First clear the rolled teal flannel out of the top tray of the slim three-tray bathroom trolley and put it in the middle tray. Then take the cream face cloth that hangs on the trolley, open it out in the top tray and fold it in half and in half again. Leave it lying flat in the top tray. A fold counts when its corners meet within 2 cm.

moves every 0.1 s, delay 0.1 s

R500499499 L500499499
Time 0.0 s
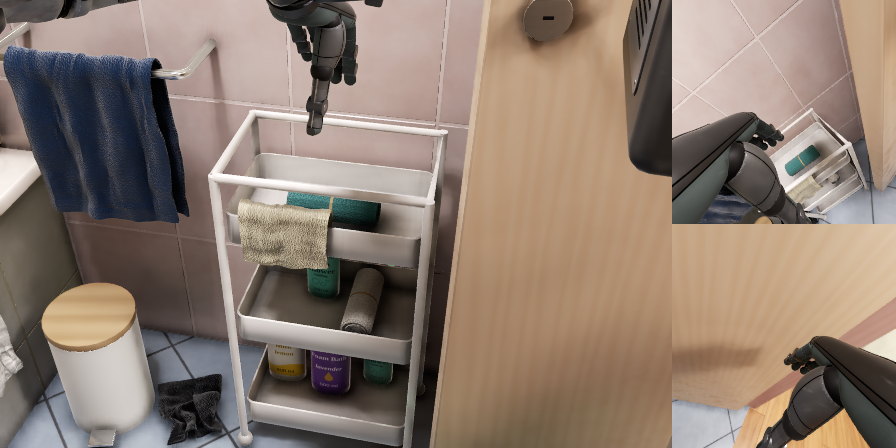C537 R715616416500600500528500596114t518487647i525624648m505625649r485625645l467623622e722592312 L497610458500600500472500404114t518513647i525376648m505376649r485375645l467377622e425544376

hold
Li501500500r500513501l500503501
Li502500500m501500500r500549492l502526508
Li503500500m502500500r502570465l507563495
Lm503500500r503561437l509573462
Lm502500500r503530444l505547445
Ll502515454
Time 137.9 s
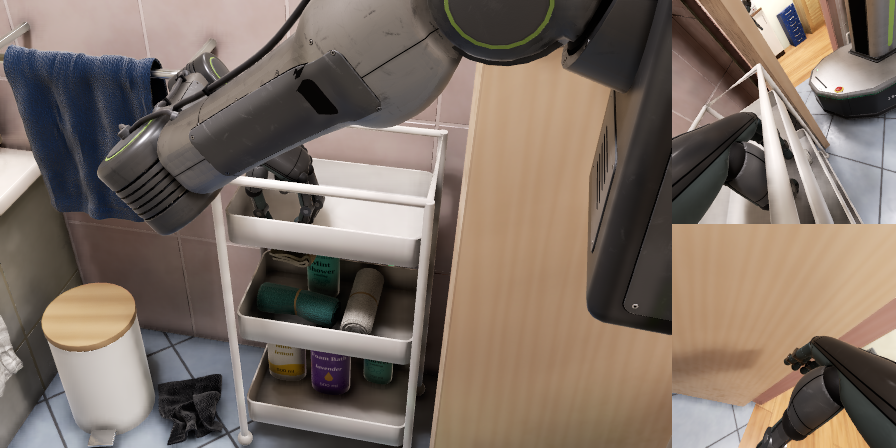C537 R715646416500600500528500596114t518487647i525624648m505625649r485625645l467623622e722622312 L478678484500600499401500514029t518468648i528421649m507421649r488452579l474453571e453608412

Lt500491498i500504499m500503498r500500497l501500497
Lt501489497i499505499m500504499r500500496
Ll501500497
Lr500500497l501499497
Lt500497499m500502499r500500497
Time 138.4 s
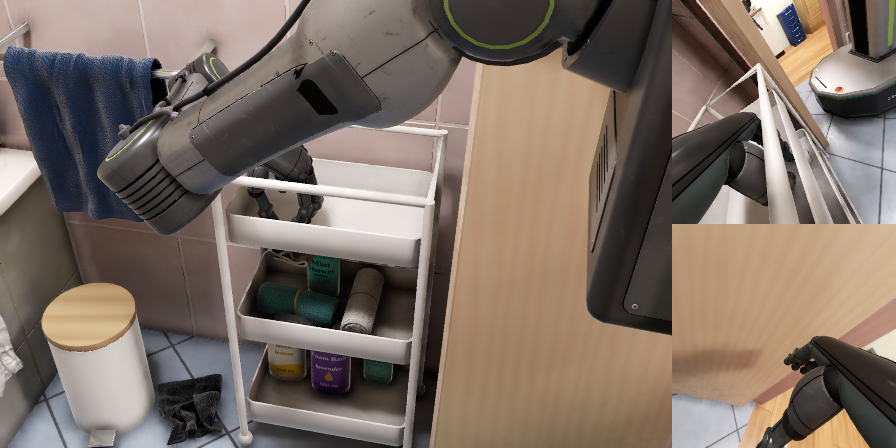C537 R715646416500600500528500596114t518487647i525624648m505625649r485625645l467623622e722622312 L478678484500600499401500514013t519457646i528426648m508425648r488452576l475453568e453608412

Lt500499500m500501500r500500497l500500497
Lt500501501i500501500r500500497l500500497
Lt500502501m500500501r500499497
Lt500502501i501500500m500499501
Lt499506501i500497500m500497501r499500502l501500502
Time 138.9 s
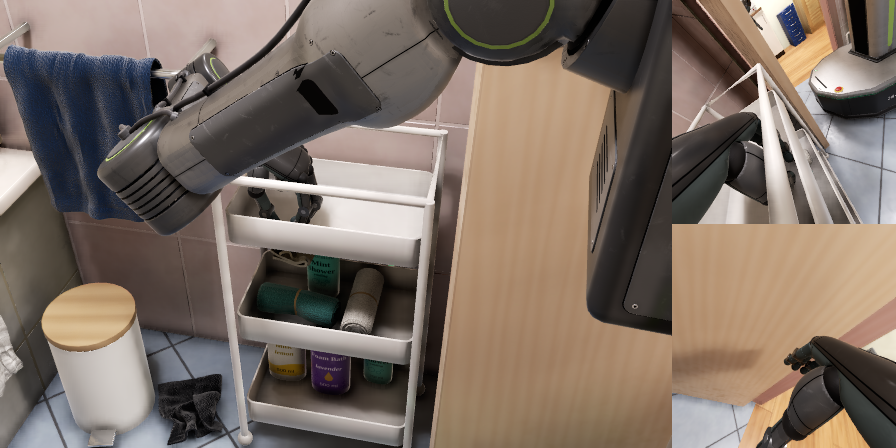C537 R715646416500600500528500596114t518487647i525624648m505625649r485625645l467623622e722622312 L478678484500600499401500514013t519457646i528426649m508427648r489452571l475453564e453608412

Lt499510501i500494500m500494500r499501505l500501506
Lt499511502i500494501m500493501l500501506
Lt500508501i501494501m500494501
Li501495501m500495501r500500502l500500502
Lm500496501r500500503l500500502
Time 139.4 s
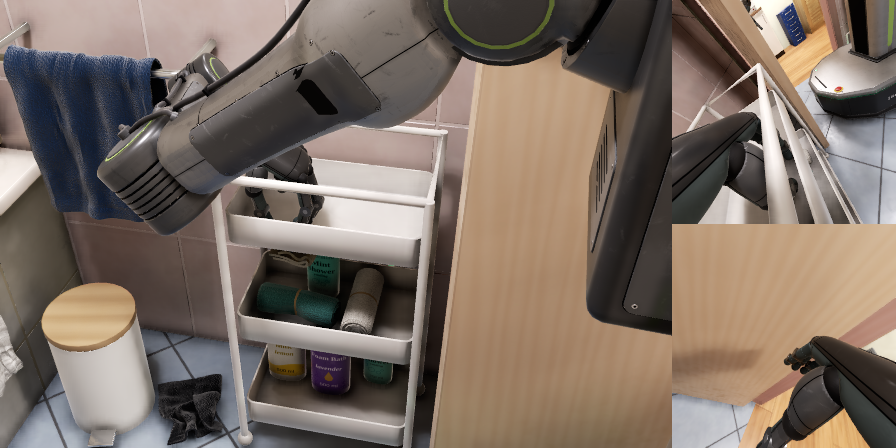C537 R715646416500600500528500596114t518487647i525624648m505625649r485625645l467623622e722622312 L477678484500600499401500514029t517468648i528421649m508421649r488453575l475454569e453608412

hold
Li500498500
Lm500498501
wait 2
L501494499
L501488499
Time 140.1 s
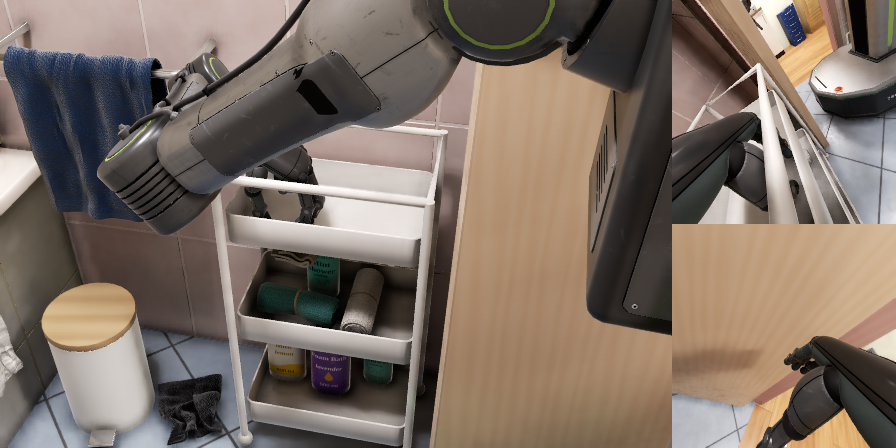C537 R715646416500600500528500596114t518487647i525624648m505625649r485625645l467623622e722622312 L478678484500600499401500514033t518469648i528418649m508418649r488453578l474454571e453608412

L501481501500500501500i500500501
L502476503501499502500m499500500
L503470506501498504500i500502500m500502500
L503468508502497506500m500502499
L503472508502498506500
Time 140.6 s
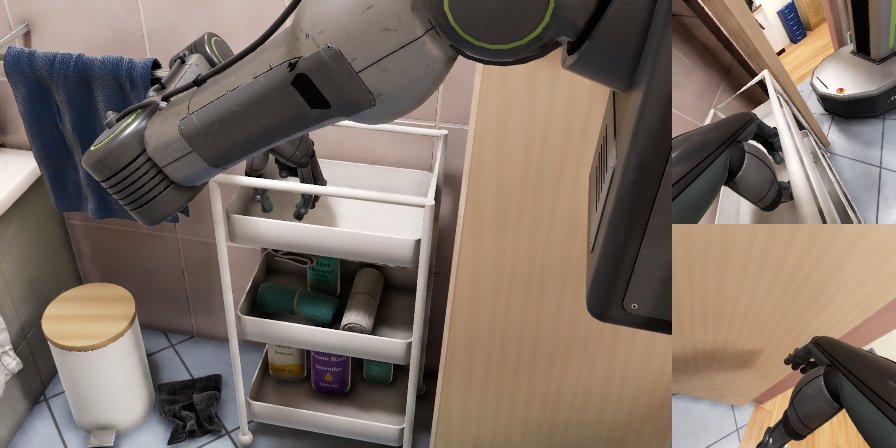C537 R715646416500600500528500596114t518487647i525624648m505625649r485625645l467623622e722622312 L478670485497600499401497513033t518469648i528419650m507418650r488453578l474454571e450605411

L503479506502498505500
L502487503
hold
L500497500
hold
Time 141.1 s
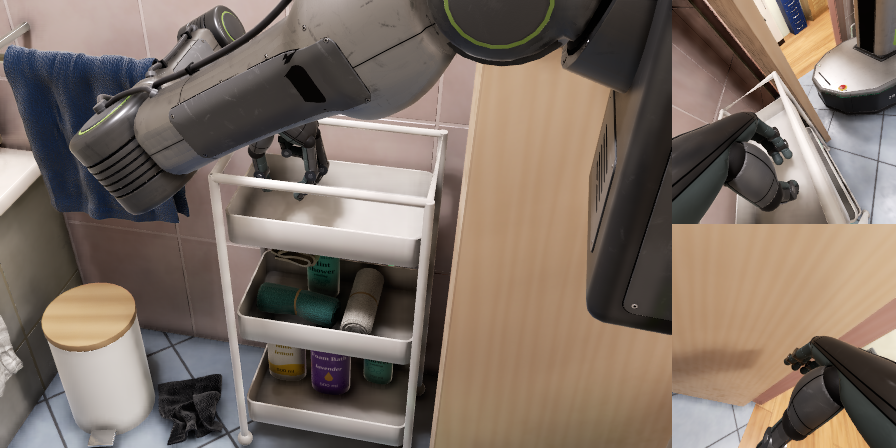C537 R715646416500600500528500596114t518487647i525624648m505625649r485625645l467623622e722622312 L478663487491600501401491511032t518469648i528419649m507419649r488453578l474454571e448601412

hold
L497505498499501497500t500496500i500504500m500503500
L494512495499502494500t500495500i500506500m500504500
L490520493498502491500t500495500m500504500
L488524492498502490500t500495500i500505500m500504500
L490524494498502492500t500496500m500504500
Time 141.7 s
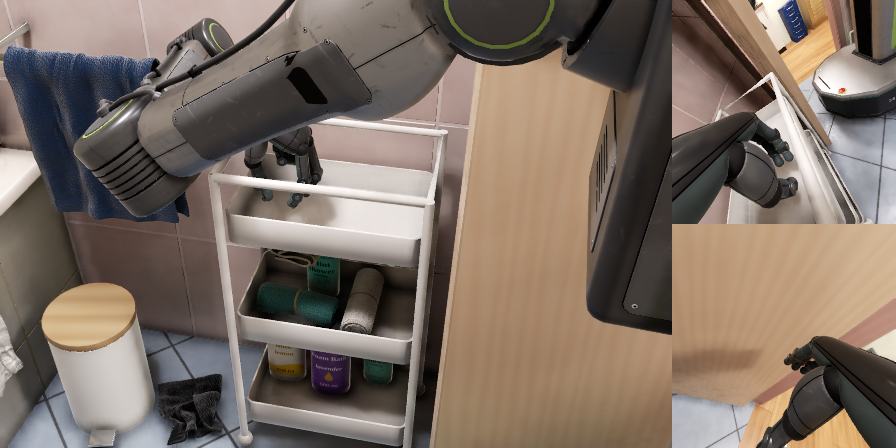C537 R715646416500600500528500596114t518487647i525624648m505625649r485625645l467623622e722622312 L477668486498600500401498512023t518465648i528425649m507423649r488453578l474454571e449602412

L493522495499502494500t500497499i500503499m500501500l501500499
L496518497499501497500t500499500i500501500m500501500l501500500
L498515498m500502500
L499513499m500502500
L500512499
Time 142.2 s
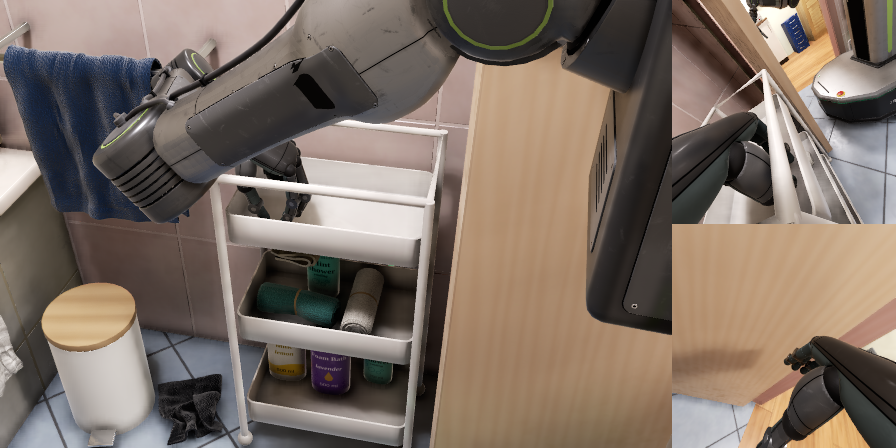C537 R715646416500600500528500596114t518487647i525624648m505625649r485625645l467623622e722622312 L474676484506600498401506514017t518462648i528428649m507427649r488453578l475454571e452605414

hold
hold
L499501499
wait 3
Lt500499499i500501499
Lt500495499i500503499m500502500r500499499l500500499
Lt501491498i499505499m500504499r500500497l500500497
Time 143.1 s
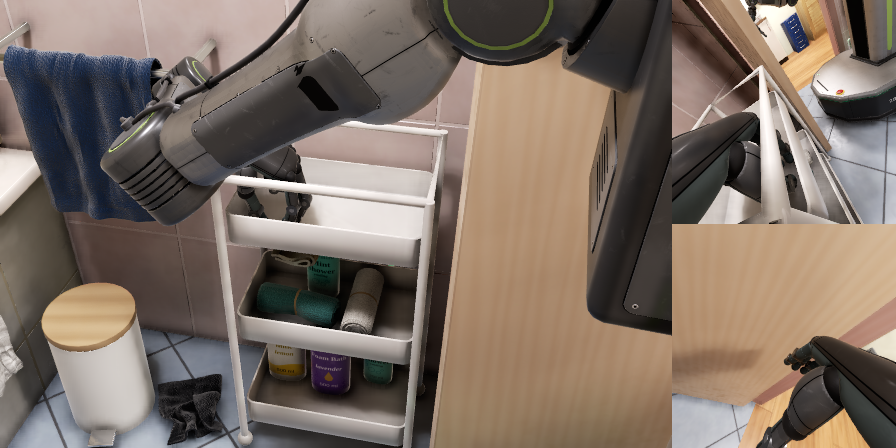C537 R715646416500600500528500596114t518487647i525624648m505625649r485625645l467623622e722622312 L474679484506600498401506514015t518461648i528428649m507427649r488453578l475454571e454607415

Lt501490498i499505499r500500496l501500497
Lt501492498i499504499m500503499l501499497
Li500503499m500503499r500500497l501499497
Lt500499500m500502500r500500497l501499497
Lt500501500i500501500m500501500r500499497l500499497
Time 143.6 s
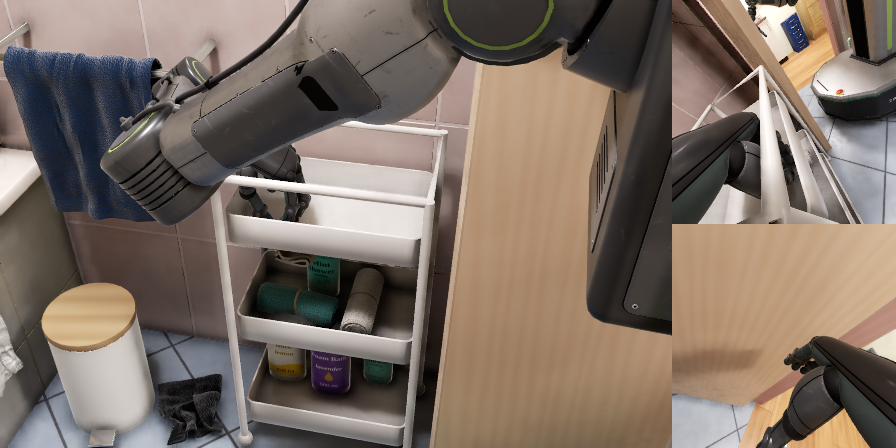C537 R715646416500600500528500596114t518487647i525624648m505625649r485625645l467623622e722622312 L474679484505600498401506514003t519452646i528432648m507431648r488452574l475453567e454607415

Lt500502500m500499500r500499497l500500497
Lt500502500m500499500l500499498
L500499499t500502501m500499501r500499500l500500501
L500494499t500502501i500500501r500499502l500500502
L500488499r500500503l501501503
L501480500501500501500r500500503l501501503
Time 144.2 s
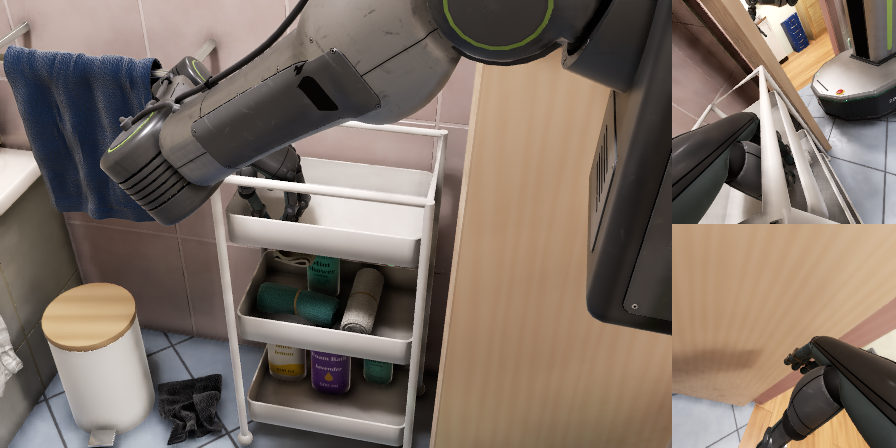C537 R715646416500600500528500596114t518487647i525624648m505625649r485625645l467623622e722622312 L474678484505600498401506514007t518456647i528432649m507431648r488451571l474452565e453606414

L503474502501499503500r500501503
L507468505502498506500l500500502
L510465507502497508500r500500502
L509468506502498508500t500503501i500497500m500499501r500500502l500500502
L507475505502498507500m500499501r500500503l500500502
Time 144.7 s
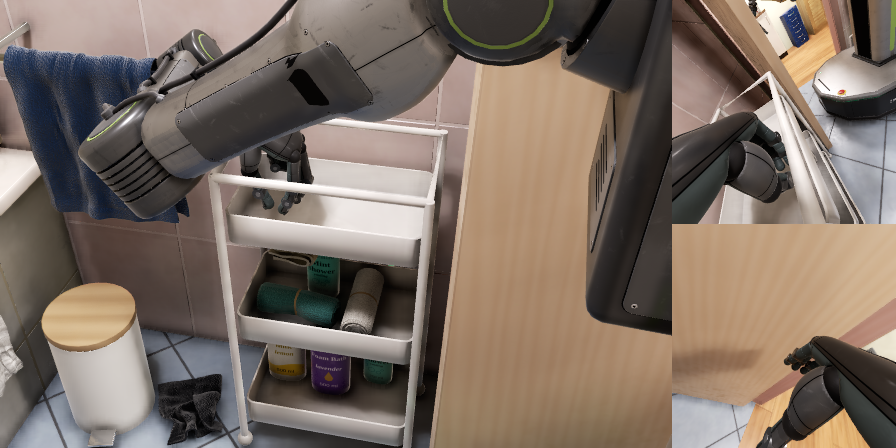C537 R715646416500600500528500596114t518487647i525624648m505625649r485625645l467623622e722622312 L476668486500600499401500512008t518457647i528432649m507430649r488452575l475453568e449602413

L504485503m500499500
L502492501l500500501
hold
hold
hold
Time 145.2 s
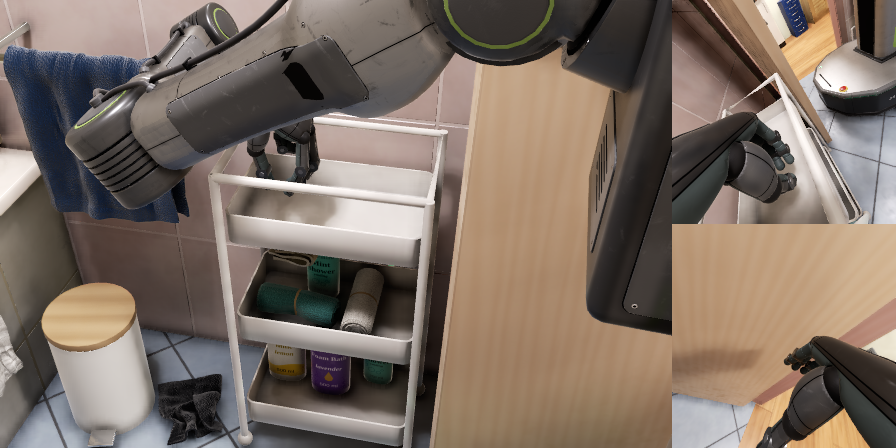C537 R715646416500600500528500596114t518487647i525624648m505625649r485625645l467623622e722622312 L477662488493600501401493511012t518459648i528429649m507429649r489452578l474453570e447600412

L501508496499501496500t500501500i500499500m500499500
L502517492498502491500t500504500i500496500m500495500
L502526490497502487500t500506500i500494500m500494500
L502529489497502487500
L502528492498502490500
L501525494
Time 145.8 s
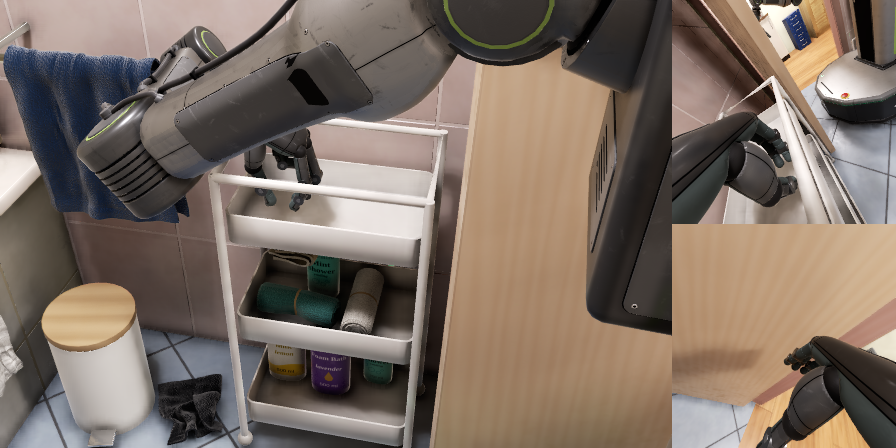C537 R715646416500600500528500596114t518487647i525624648m505625649r485625645l467623622e722622312 L478669485505600498401505513023t518465648i528424649m507424649r489452578l474453570e450603412

L501521497
L500517498
L500511499500500500500
hold
hold
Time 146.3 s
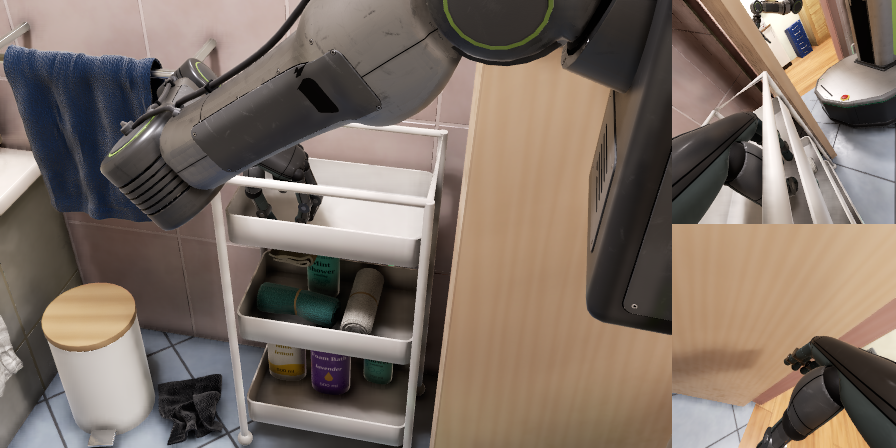C537 R715646416500600500528500596114t518487647i525624648m505625649r485625645l467623622e722622312 L479678484510599497402511514024t518465648i528423649m507423649r489452578l474453570e454607414

hold
Li501500500
hold
Lt500498500i500503500m500503500
L499501499t500495499i500502499m500502499
L498501499t500491498i499504499m500503499r500500497l501500498
L497501499t501488497i499505498m500504498l501499497
Lt501491498r500500496
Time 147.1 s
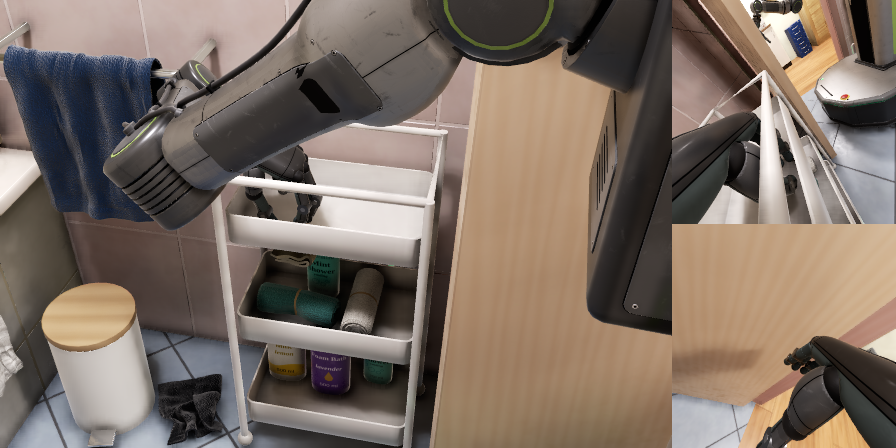C537 R715646416500600500528500596114t518487647i525624648m505625649r485625645l467623622e722622312 L478678484510599497402511514018t518461647i528426649m507425648r489452578l474453570e454608414

L498500500r500500497l501499497
Li500502500r500500497l500500497
Lm500502500r500500497l500500497
Lt500499499r500500497l500500497
Lt500501500i500501500m500501500r499499497l500499497
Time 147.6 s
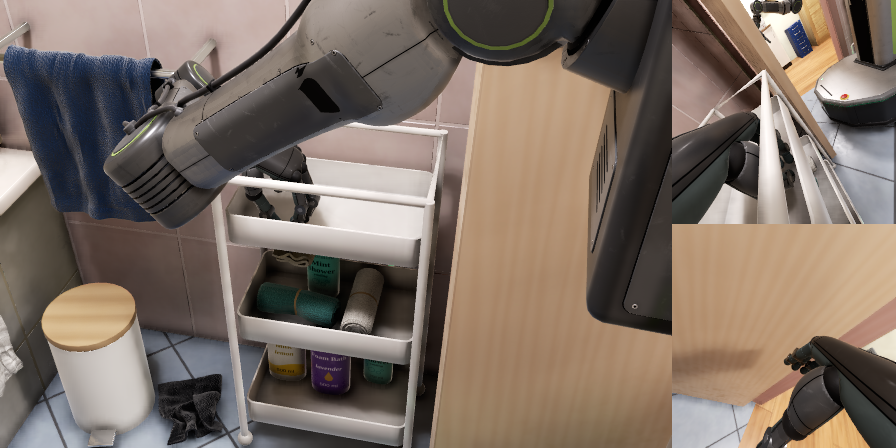C537 R715646416500600500528500596114t518487647i525624648m505625649r485625645l467623622e722622312 L478678484510599497402511514008t519454646i528429648m508428647r489452572l475452565e454608414

Lt499503501m500500501
Li500499501m500499501
L500499499501500503500t500505502i500498501m500498501r500500502l501501502
L500499499501500506500t500508502i500495501m500496501r500501505l501502505
L501499499501500508500t500510502i501494501m500495501l500501504
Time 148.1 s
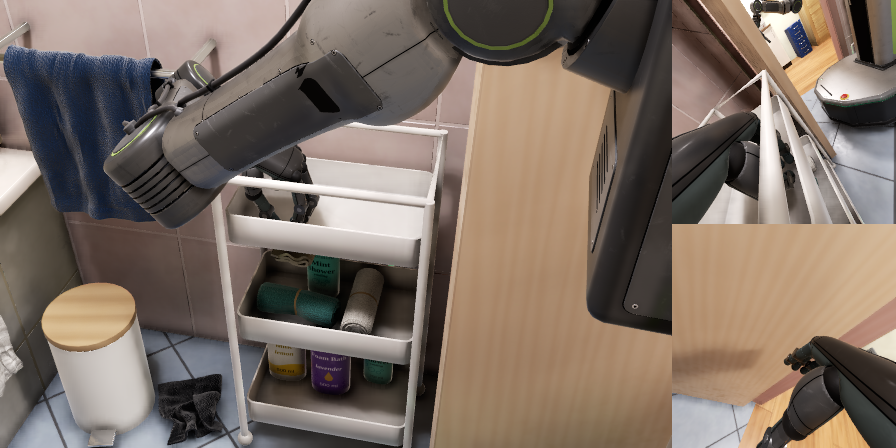C537 R715646416500600500528500596114t518487647i525624648m505625649r485625645l467623622e722622312 L478678484510599497401510514010t518456646i528429649m508428648r488451570l474451563e454607414

L501499499501500509500t499510501i501494500m500495501l500501502
L501499499502500509500t499509500i501495500r500500502l500500502
L501499499502500509500t499506500m500496500r500500502
Li500496500r500500503l500500502
Lt500499500l500500502
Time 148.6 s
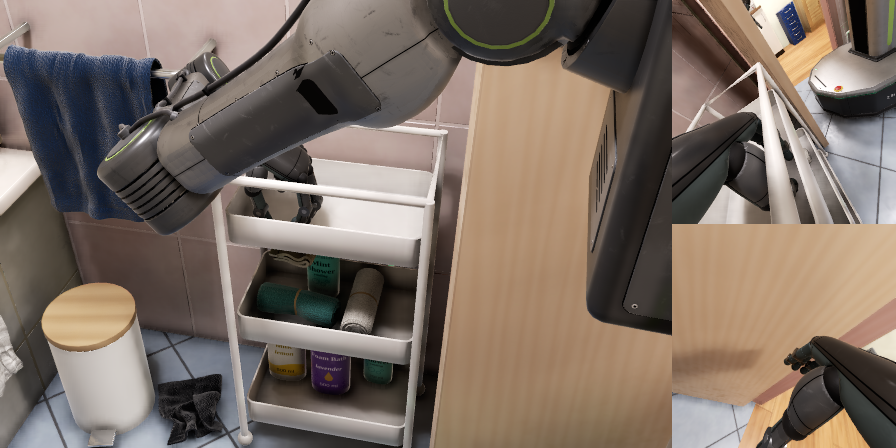C537 R715646416500600500528500596114t518487647i525624648m505625649r485625645l467623622e722622312 L477678484498600499401498514027t518468648i528423649m508423649r488452575l474453568e453608412

Lr500500502l501501503
Lt501494499i500501500m500502500l501500501
Lt501490498i500504500m500504499r500499497l501500497
Lt501490498i499505500m500505499r500500496l501500497
Ll501500497
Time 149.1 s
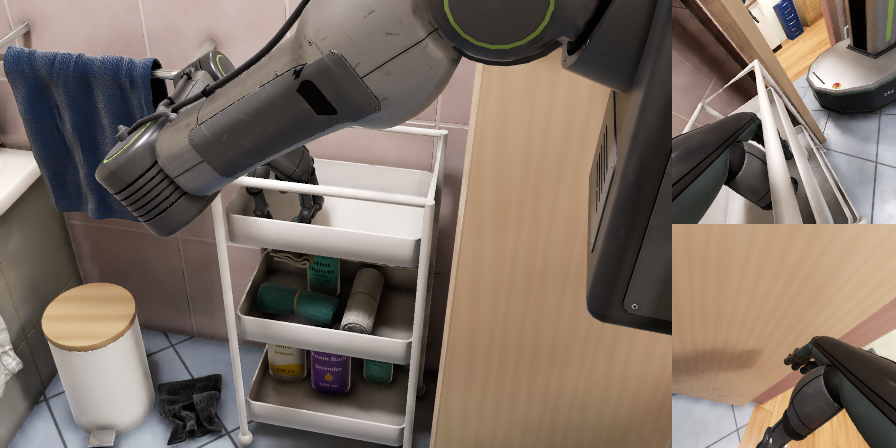C537 R715646416500600500528500596114t518487647i525624648m505625649r485625645l467623622e722622312 L477678484495600500401495514023t518464647i528423648m508423648r488452577l475453570e453608411

Lt500496499r500500497l501499497
Lt500499500i500501500r500500497
Lt500502501m500500501r500500497l500500497
Lt500503501i501499500r500499497l500499498
L500497500t499504501r500498499
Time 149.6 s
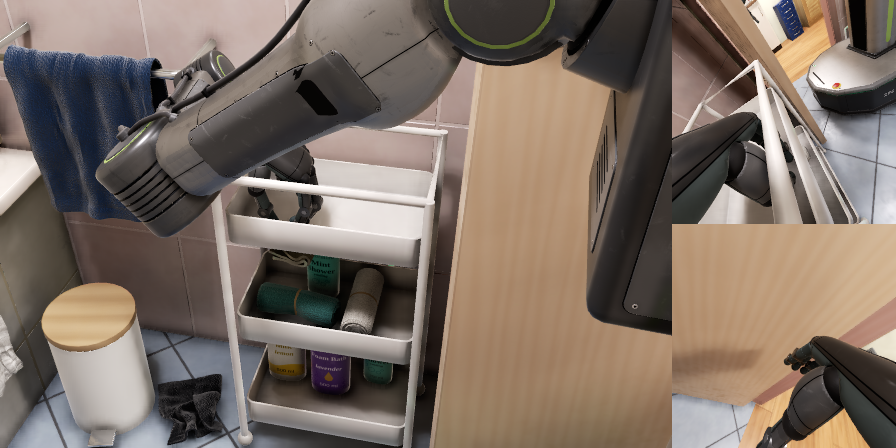C537 R715646416500600500528500596114t518487647i525624648m505625649r485625645l467623622e722622312 L477678484495600499401495514014t519458646i527426648m508426648r488452572l475452565e453608411

L500492499r500499501l500500501
L501485500r500500502l500501503
L501478501500500501500t500502501r500500503l500501503
L503472504501499502500m500499501r500500503l500500503
L504467506501498502500i500500501
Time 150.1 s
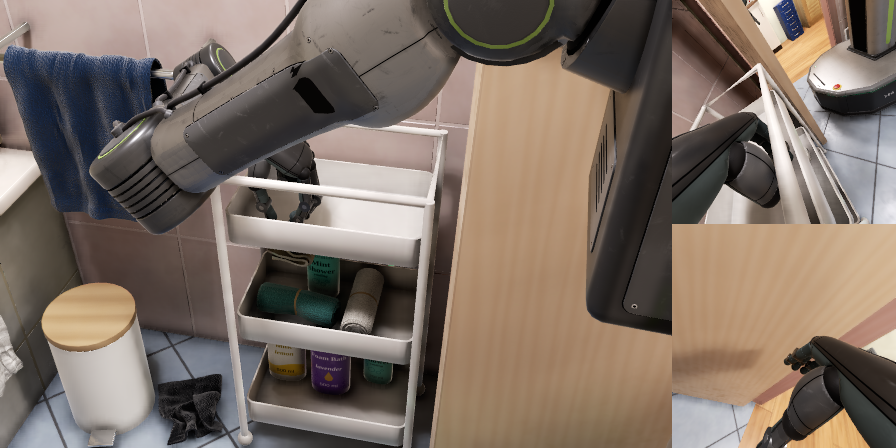C537 R715646416500600500528500596114t518487647i525624648m505625649r485625645l467623622e722622312 L477674484495600499401495514018t518462647i528425648m508426648r489451573l474453566e451606411

L505467508502497502500t500504501i500497501m500497501r500502504l501501503
L504472507501498502500t500503500m500497500r500501504l501501503
L504480505r500500502
L503489502500499501500r499499501
Ll500500501
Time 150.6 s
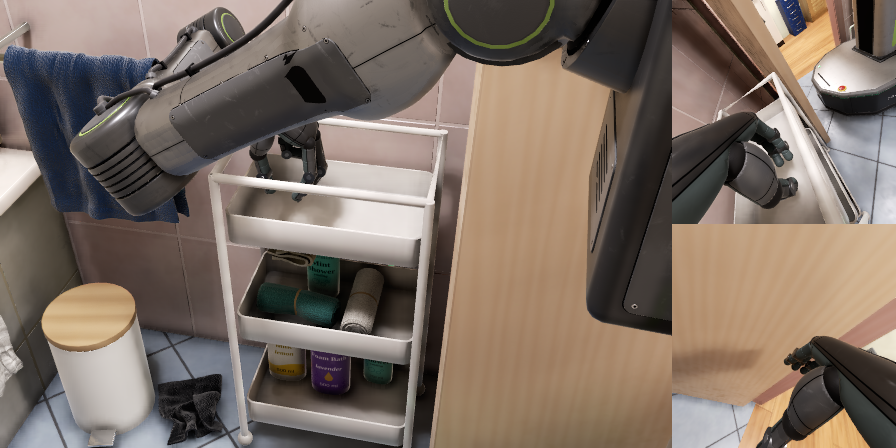C537 R715646416500600500528500596114t518487647i525624648m505625649r485625645l467623622e722622312 L479663487492600501401492511025t518466648i528422649m508422649r489452578l475454570e448601412

Lr500500501
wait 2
Lt500503500i500497500m500498500
Lt500507500i500494500m500494500
Lt500510500i500491500m500491500
Lt500511500i500490500m500489500
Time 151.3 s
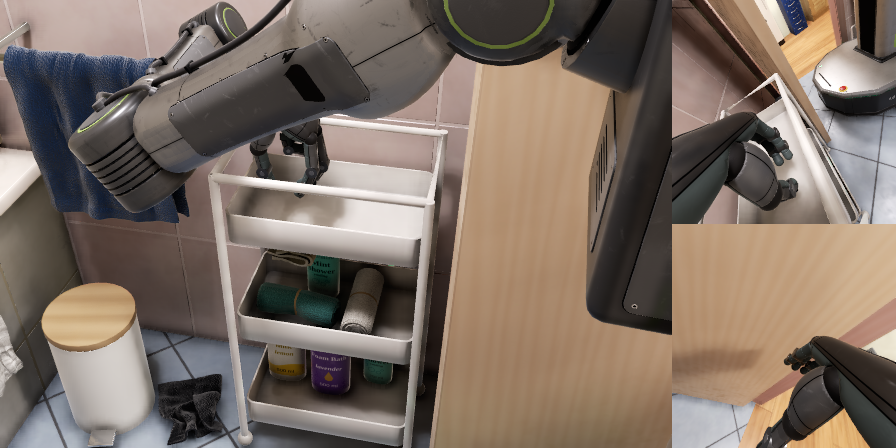C537 R715646416500600500528500596114t518487647i525624648m505625649r485625645l467623622e722622312 L479662487491600501401491510031t518468648i528420649m508420649r489452579l475454571e448600412

Lt500511500i500489500m500489500
Lt500511500i500489500m500489500
Lt500512500i500489500m500489500
Lt500512500i500489500m500489500
Lt500512500i500489500m500489500
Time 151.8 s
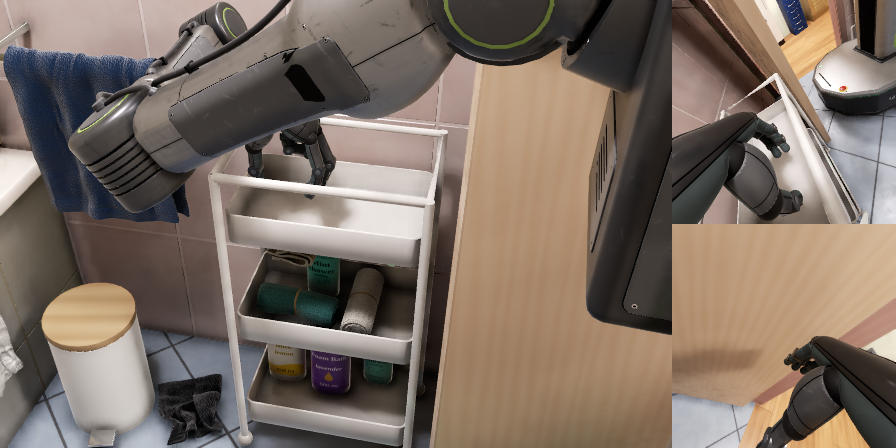C537 R715646416500600500528500596114t518487647i525624648m505625649r485625645l467623622e722622312 L479662487491600501401491510064t518485648i528403649m508403649r489452579l475454571e448601412

Lt500511500i500489500m500489500
hold
hold
hold
hold
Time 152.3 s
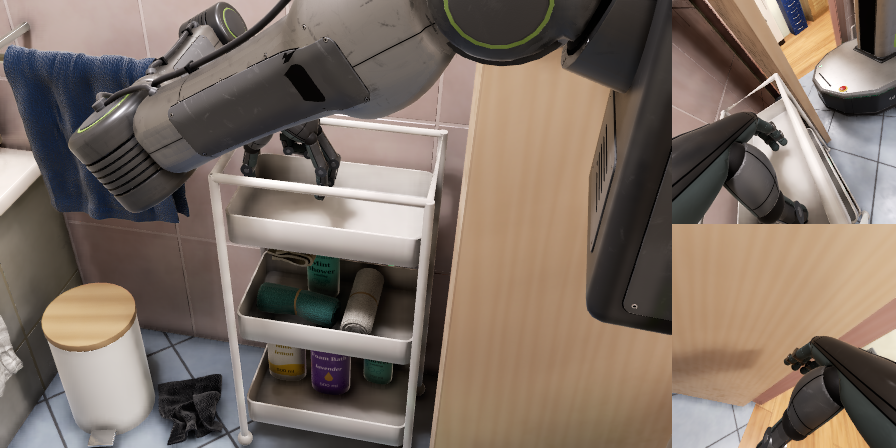C537 R715646416500600500528500596114t518487647i525624648m505625649r485625645l467623622e722622312 L479662487491600501401491510093t517500648i528389650m508389649r489452579l475454571e448601412

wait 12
L500501499500501499500
L499505498500502498500
L499511497499503497500
L498514496499503496500
L498515495499503496500
L498515495499503496500
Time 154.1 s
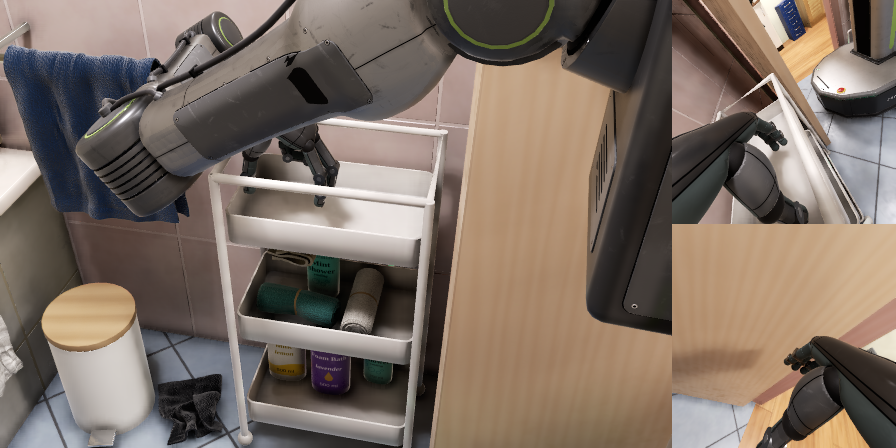C537 R715646416500600500528500596114t518487647i525624648m505625649r485625645l467623622e722622312 L479666486495600500401495514093t517500648i528389650m508389649r489452579l475454571e449602413

L499515495499503496500
L500515497499503497500
L500515498
L500514499
L500513499
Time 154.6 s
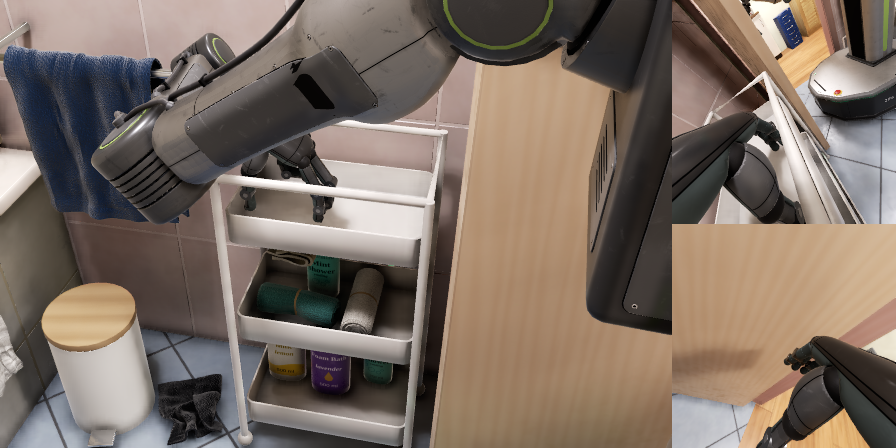C537 R715646416500600500528500596114t518487647i525624648m505625649r485625645l467623622e722622312 L479672485500600499402500517093t517500648i528389650m508389649r489452579l475454571e452605413

L500513499500500500500
L500513499
L500513499
L500510498
L500506499
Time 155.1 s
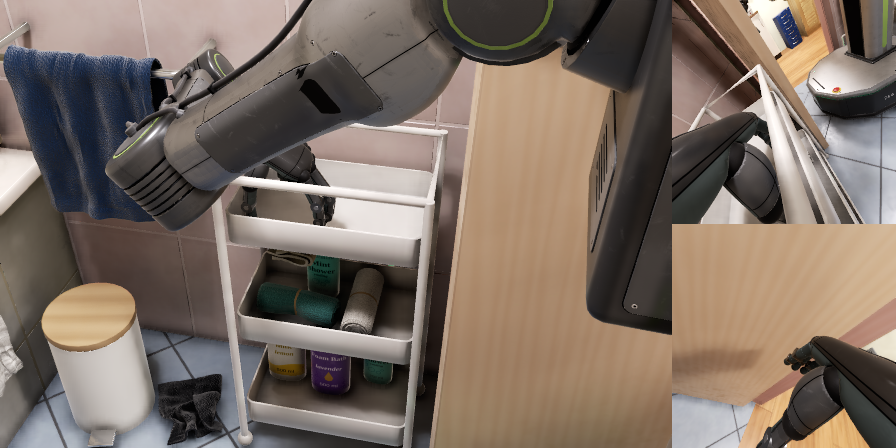C537 R715646416500600500528500596114t518487647i525624648m505625649r485625645l467623622e722622312 L479678485500600498402500518093t517500648i528389650m508389649r489452579l475454571e455608414

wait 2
L500499499
hold
Lt500498500m500501500
L500499499500499500500t500495500i500503500m500504500
L500499499500498500500t500492500i500507500m500508500
L500499499500497500500t500495500i500510500m500510500
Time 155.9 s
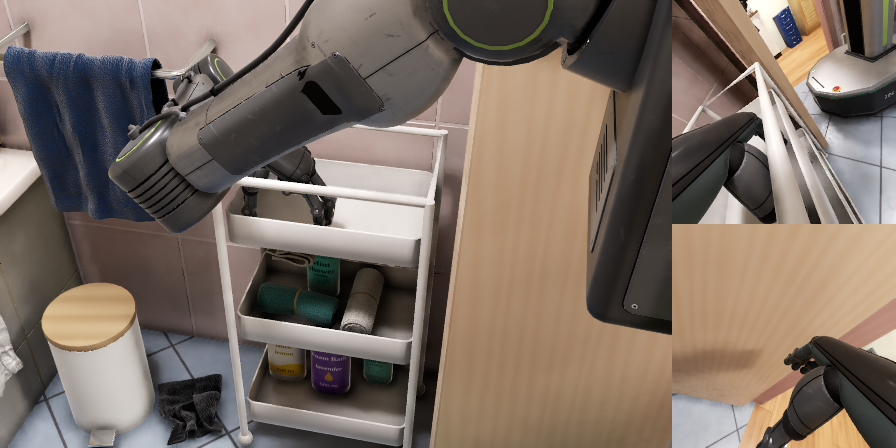C537 R715646416500600500528500596114t518487647i525624648m505625649r485625645l467623622e722622312 L478679485500600498401500517089t517497648i528390650m508391649r489452579l475454571e455609414

Lt500495500i500503500m500505500
L500499498500497500500t500495500i500503500m500504500
L500499498500497500500t500497501i500500499m500501500
L500499498500497500500t501494500i500503499m500503499r500500498l500500498
L500498499501497500500t501490500i500506500m500506499r500500496l501500497
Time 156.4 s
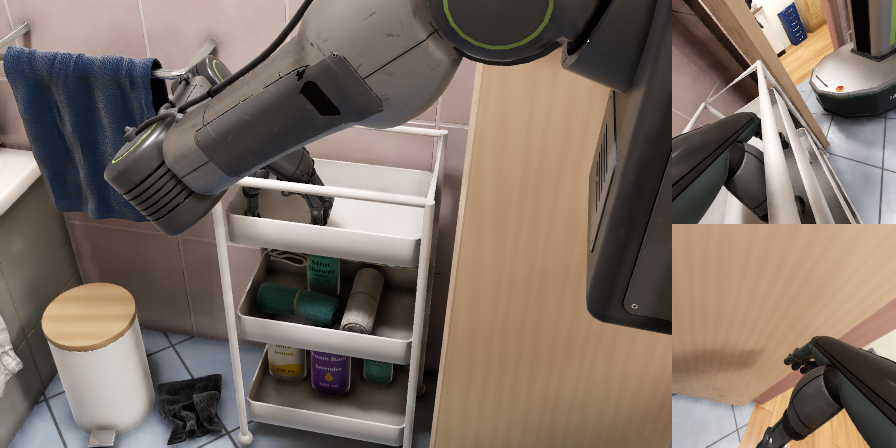C537 R715646416500600500528500596114t518487647i525624648m505625649r485625645l467623622e722622312 L478680484500600498401500513074t518490648i528398649m508399649r489452579l475454571e455609413

L500498499501497500500t501490499
L500499498500497500500t500492499i500506500m500506499r500500496l501499497
Li500505500m500505500r500500497l501499497
Lt500499500r500500497
L500499499m500503500r500499497l500500497
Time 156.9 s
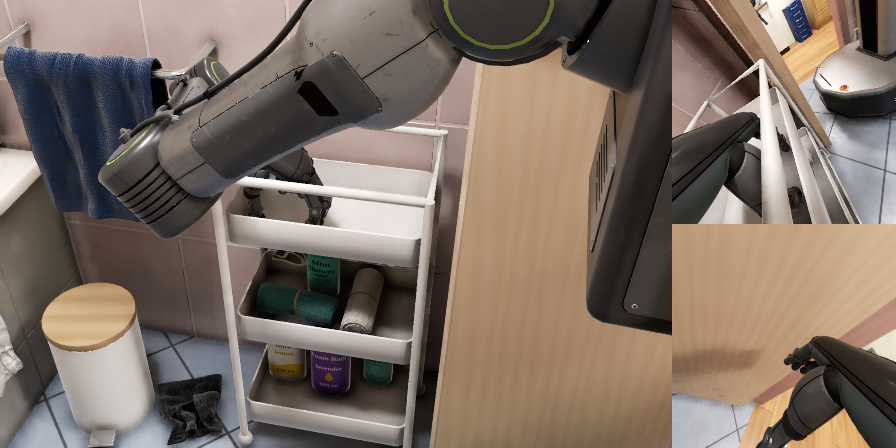C537 R715646416500600500528500596114t518487647i525624648m505625649r485625645l467623622e722622312 L478679484500600498400500509055t518479647i528406649m508407648r489452573l475453566e454608411

Li500502500m500503500r499499498l499499498
Lr499499500l499500500
Lr499500502l500500502
Lr500500503l501501503
Lt500501500l501500502
Lt500505500i500496500m500495501r500500502l500500502
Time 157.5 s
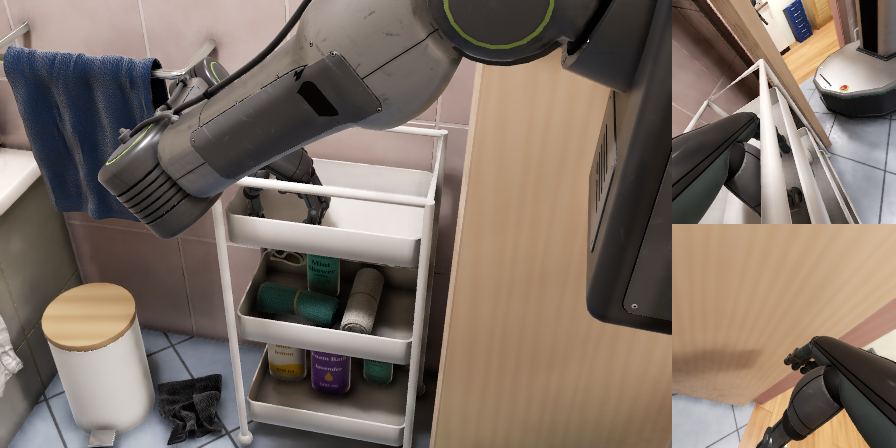C537 R715646416500600500528500596114t518487647i525624648m505625649r485625645l467623622e722622312 L478679484500600498400500509053t518480648i528408649m508410648r488452573l475453567e454608411

Lt499511500i500490500m500489501r500500502l500500502
Lt500512500i500488500m500486500r500500502l500501503
Lm500490500r500500502l501501503
Lr500500502
Lr500500502
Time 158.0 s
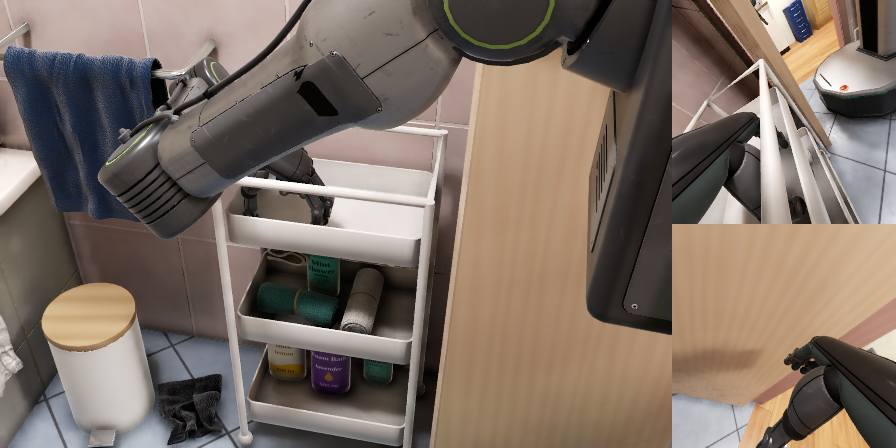C537 R715646416500600500528500596114t518487647i525624648m505625649r485625645l467623622e722622312 L478679484500600498400500509078t518492648i528396649m508396649r488452577l475454570e454608411

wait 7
L500496500
L499490500
L499482500
L499475500
L501470502501500502500
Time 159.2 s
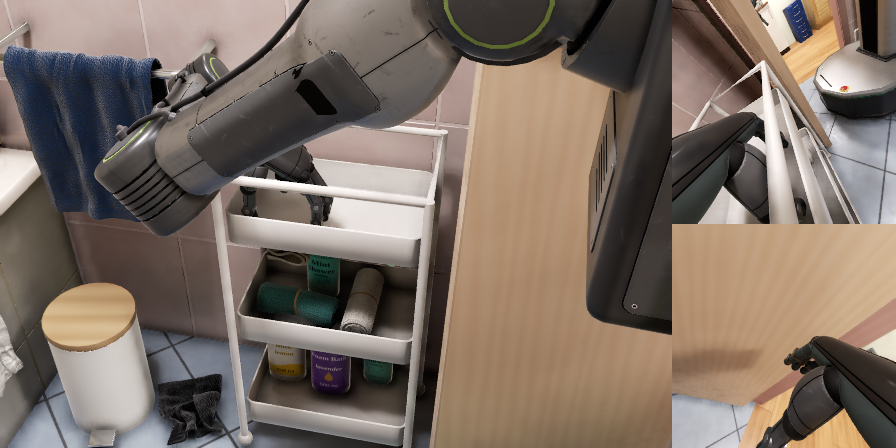C537 R715646416500600500528500596114t518487647i525624648m505625649r485625645l467623622e722622312 L478677484500600498400500509079t518493648i528396649m508396649r488452578l475454571e452607411

L502466506502500504500
L504466509502500505500
L504471508502500505500
L504479506
L502488503
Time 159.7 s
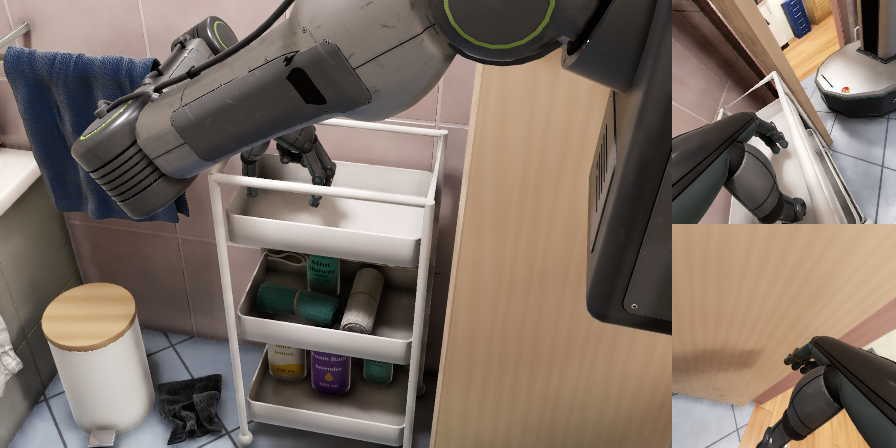C537 R715646416500600500528500596114t518487647i525624648m505625649r485625645l467623622e722622312 L479665487495600500401495509079t518493648i528396649m508395649r488452578l475454571e448601412

L501493501
hold
hold
hold
L505506495499501498500
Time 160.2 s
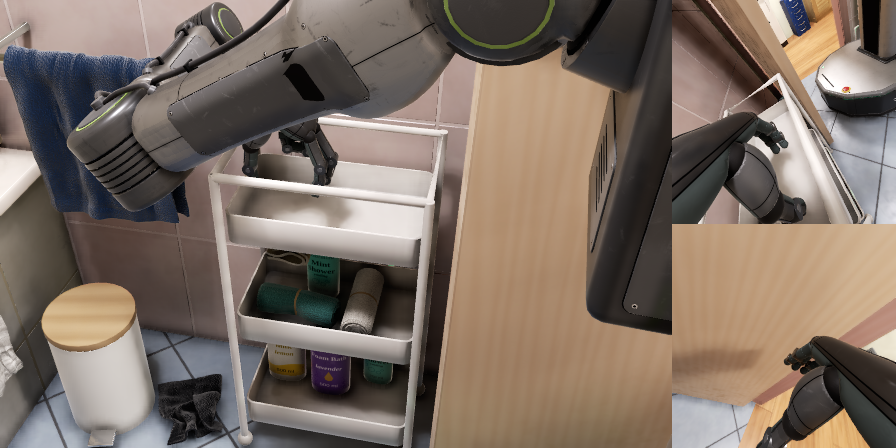C537 R715646416500600500528500596114t518487647i525624648m505625649r485625645l467623622e722622312 L479662488494600501401494509079t518493648i528396649m508395649r488452578l475454571e447600412

L509512491497502495500
L514520486495503491500
L515523484495504490500
L512523487496503491500
L506521493
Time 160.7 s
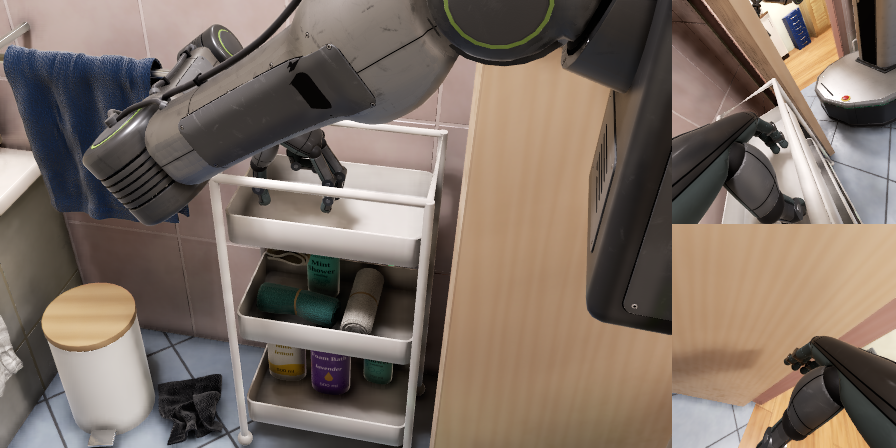C537 R715646416500600500528500596114t518487647i525624648m505625649r485625645l467623622e722622312 L484668483503600496401503513079t518493648i528396649m508395649r488452578l475454571e450604412

L501519498
L498517502499500499500
L497515502
L497512503
L498507502
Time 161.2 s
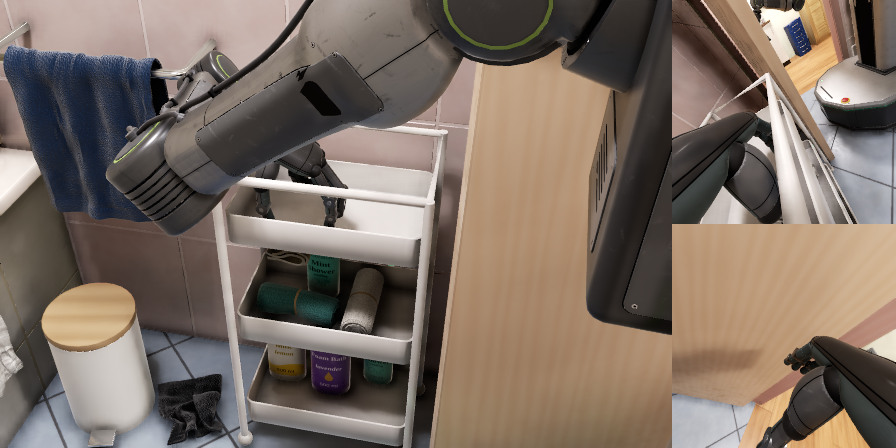C537 R715646416500600500528500596114t518487647i525624648m505625649r485625645l467623622e722622312 L484676483507600494401507513079t518493648i528396649m508395649r488452578l475454571e455609413

hold
L500501499
Lt499501501
hold
hold
L500493500t499501500
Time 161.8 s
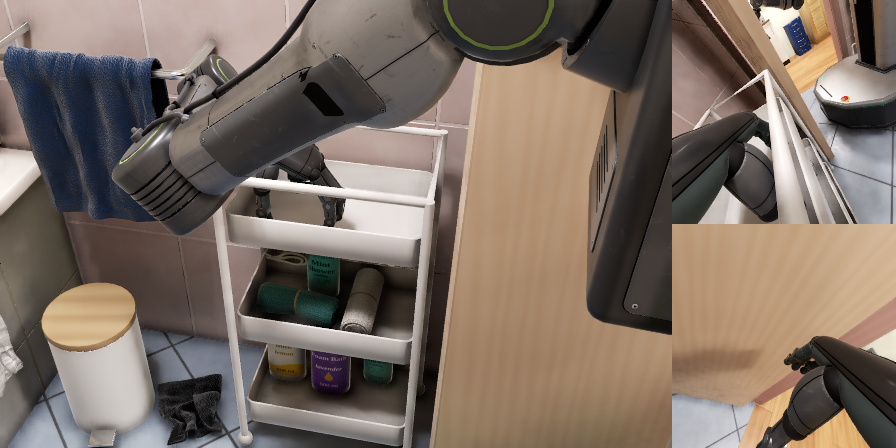C537 R715646416500600500528500596114t518487647i525624648m505625649r485625645l467623622e722622312 L484678483506600494401507513079t518493649i528396649m508395649r488452578l475454571e456610414

L500486500
L500478501501500501500
L501472502502499503500
L503465506504497506500
L505461509505495508500
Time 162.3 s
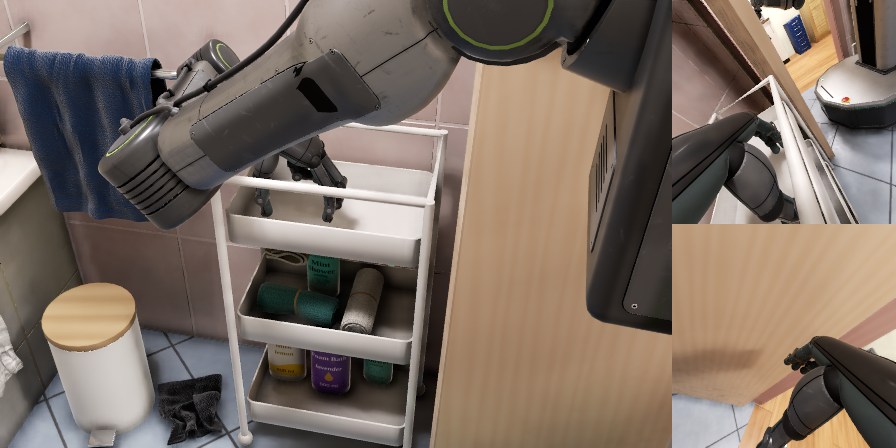C537 R715646416500600500528500596114t518487647i525624648m505625649r485625645l467623622e722622312 L484671484504600495401505513080t517494648i528396649m508395649r488452578l475454571e453607413

L505465509505495508500
L504473506504496506500
L502484503
hold
hold
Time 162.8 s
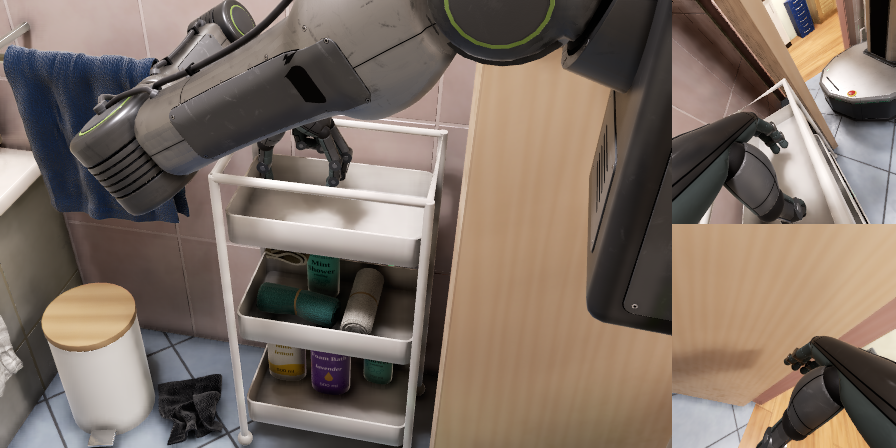C537 R715646416500600500528500596114t518487647i525624648m505625649r485625645l467623622e722622312 L485660487495600501400495507080t517494648i528396649m508395649r488452578l475454571e448601412

hold
hold
L501507503500502498500
L502515506499504495500
L504525509499507492500
L504530510499508491500
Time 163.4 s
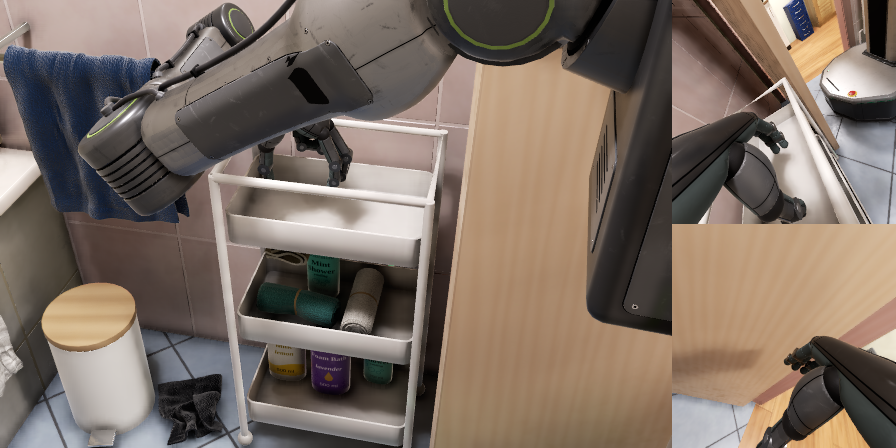C537 R715646416500600500528500596114t518487647i525624648m505625649r485625645l467623622e722622312 L485661488497600501400497509080t517494648i528396649m508395649r488452578l475454571e449602413

L504529508499507492500
L503526504
L502522501500502498500
L501519500
L500514499501496500500
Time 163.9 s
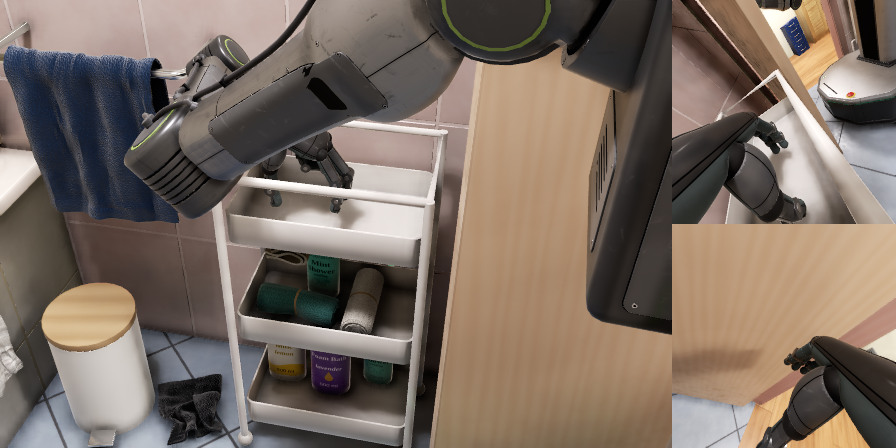C537 R715646416500600500528500596114t518487647i525624648m505625649r485625645l467623622e722622312 L487674491507600499402507517080t517494648i528396649m508395649r488452578l475454571e458608420

L500509499500491500500
L499504499500490500500
L500501499500491500500t501499500
hold
Lt501499499
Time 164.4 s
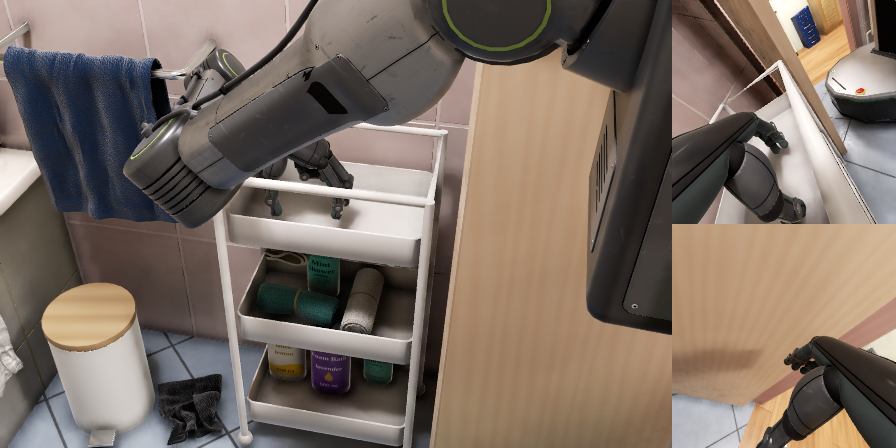C537 R715646416500600500528500596114t518487647i525624648m505625649r485625645l467623622e722622312 L487677491507600499401507507080t517493648i528396649m508395649r488452578l475454571e458610417

Lt501500499
hold
Lt501500500
hold
L500496499t502500501
L500490499
L500482499500499501500
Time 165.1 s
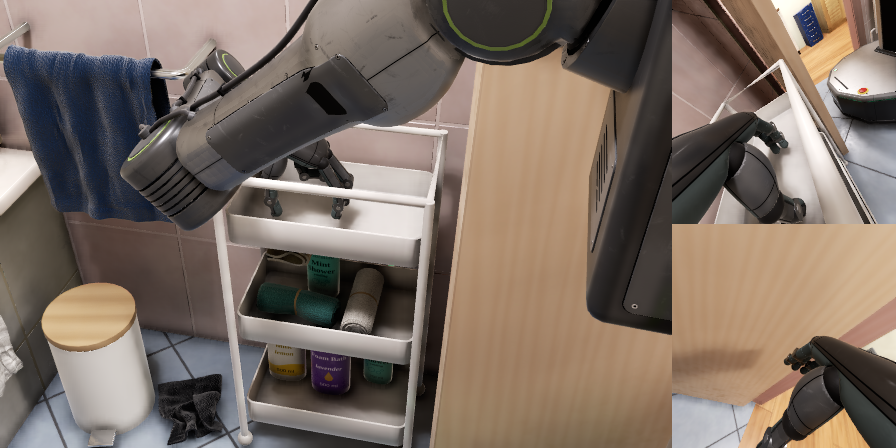C537 R715646416500600500528500596114t518487647i525624648m505625649r485625645l467623622e722622312 L487677491507600500400507506080t518493648i528396649m508395649r488452578l475454571e458610417

L500475499500499502500
L501468499501499505500t499500500
L502460499501499508500
L502461498501499509500
L502467498500499508500
